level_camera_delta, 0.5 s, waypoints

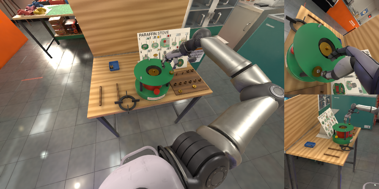R 154 368 451, 0 100 0, -92 0 40, 41, tips 11 11 105, 20 65 105, 5 65 106, -8 34 55. Base. Head -22 55. Camera 562, 0 82 57, 100 0 0

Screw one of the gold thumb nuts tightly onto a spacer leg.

R521503484500470499498t501503500i500500500m500500500r500500499 B500500500 E500500
